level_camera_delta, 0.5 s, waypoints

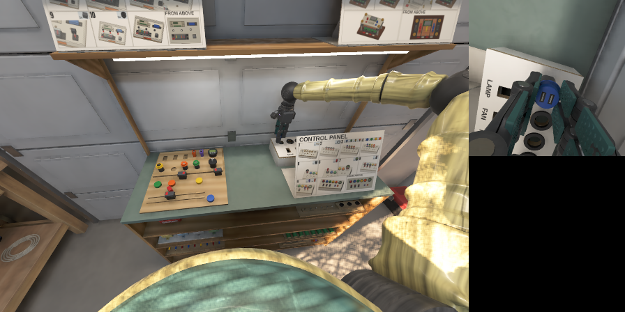R 257 518 722, -1 100 0, -11 0 99, 26. Base. Head -10 44. Camera 1518, 0 69 72, 100 0 0

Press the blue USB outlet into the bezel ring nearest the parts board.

R581505520500500499490 B500500500
